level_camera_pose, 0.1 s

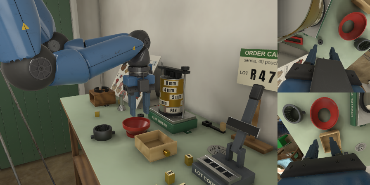R -1 238 628, 0 100 -1, 92 0 38, 38. L 8 230 830, 1 100 1, -74 2 -68, 44. Base. Camera 361, 0 27 96, 100 2 0
R500560407500600499592500538038 L502557457501600501426502432044 B500500500

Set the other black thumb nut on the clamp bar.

L501567461501600501447501415044
